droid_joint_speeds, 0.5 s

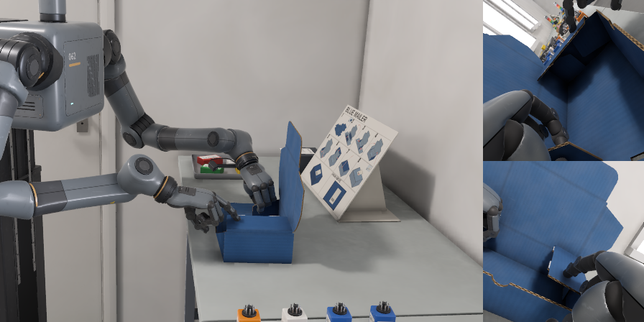R joints -4 41 -43 121 -19 -43 68, 485 -101 72, 32 24 -92, 93 8 35, 30, tips 23 31 122, 30 111 121, 6 44 75, -13 40 66. L joints 10 26 -25 103 43 -50 -37, 580 114 41, 34 -6 -94, -48 85 -23, 0, tips 14 -31 107, 24 -45 106, 6 -45 62, -14 -43 56. Torso joints 747. Base. Camera 761 -1371 600, -16 95 -27, 98 18 5

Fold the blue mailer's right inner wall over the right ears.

[-0.10, -0.10, 0.00, 0.00, -0.22, -0.02, 0.08, 0.83, 0.000, 0.000, 0.000, 0.000, 0.000, 0.000, 0.000, 0.000, 0.000, 0.000, 0.000, 0.000, 0.00, 0.00, 0.00, 0.00, -0.01, 0.00, 0.00, 1.00, 0.000, 0.000, 0.000, 0.000, 0.000, 0.000, 0.000, 0.000, 0.000, 0.000, 0.000, 0.000, 0.000, 0.000, 0.000, 0.000]
